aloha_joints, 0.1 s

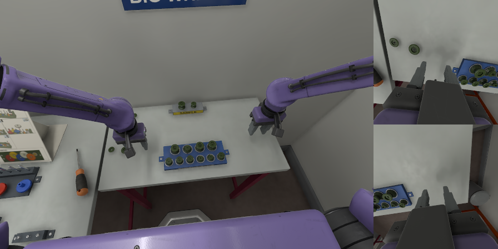R joints 151 29 1 121 -35 -42 36, 423 -311 92, 0 0 -100, 1 -100 0, 38. L joints 137 18 26 121 -46 -43 71, 412 149 70, 0 -1 -100, 1 -100 1, 48. Torso joints 734. Base. Head -6 57. Camera 120 -7 637, 55 -6 -83, -10 -99 0
[2.386, 0.321, 0.461, 2.109, -0.796, -0.750, 1.235, 0.51, 2.637, 0.500, 0.014, 2.111, -0.614, -0.735, 0.634, 0.41, 0.734, 0.000, 0.000, 0.000, -0.100, 0.988]

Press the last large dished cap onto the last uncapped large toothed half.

[2.362, 0.442, 0.348, 2.075, -0.866, -0.749, 1.114, 0.51, 2.638, 0.501, 0.014, 2.110, -0.614, -0.736, 0.634, 0.41, 0.733, 0.000, 0.000, 0.000, -0.101, 0.988]
